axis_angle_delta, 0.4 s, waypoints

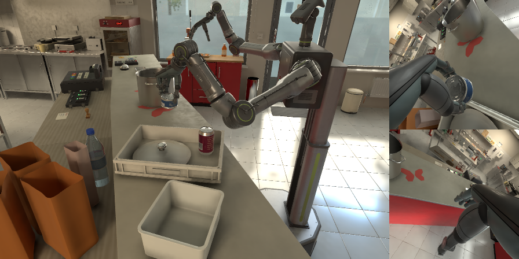R 689 -495 326, 0 0 -100, 100 0 0, 114, tips 18 -13 147, 25 124 148, 5 125 149, -15 125 145, -33 123 122. L 709 436 203, 9 14 -99, -72 69 3, 67, tips 19 -14 148, 28 -99 149, 8 -98 149, -12 -51 67, -26 -50 61. Camera 445 1490 607, 12 -88 -46, -99 -14 0

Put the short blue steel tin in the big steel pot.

right position: 0.0 -0.1 0.0; rotation: 0.80 -0.57 0.20 0.1
left position: 6.9 -14.2 3.3; rotation: -0.92 -0.08 -0.37 0.8; gripper: 5.2; thumb: 0.1 -2.2 -0.3; index: -0.1 1.1 -0.1; middle: 0.0 1.2 -0.3; ring: 0.0 0.0 0.0; little: 0.1 0.1 0.1
